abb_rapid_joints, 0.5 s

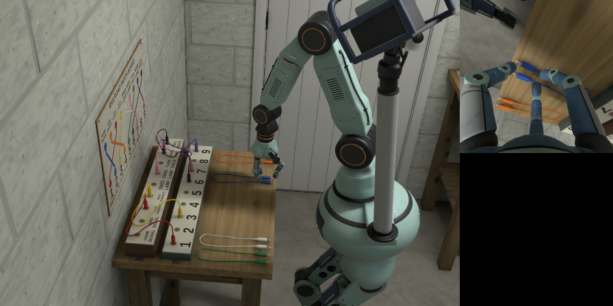R joints 22 12 141 11 19 -31, 267 -113 46, 1 1 -100, 100 -2 1, 35, tips 0 -45 147, 13 8 147, -13 8 147. Torso joints 275. Base. Camera 253 1469 1239, 7 -82 -57, -100 -9 2
MoveAbsJ [22.1,12.1,141.1,11.3,19.3,-31.4], vmax, fine, tool0;
g_MoveTo 34.6;
Set_thumb [0.0,-45.2,146.8];
Set_index [13.3,7.6,147.1];
Set_middle [-13.2,7.8,146.6];
Set_torso [275.0];
Set_base [0.0,0.0,0.0];

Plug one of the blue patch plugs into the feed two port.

MoveAbsJ [22.1,14.0,141.2,12.5,17.3,-32.7], vmax, fine, tool0;
Set_thumb [0.0,-44.4,146.5];
Set_index [13.0,8.2,146.9];
Set_middle [-12.5,8.7,146.3];
Set_base [0.1,0.0,0.0];
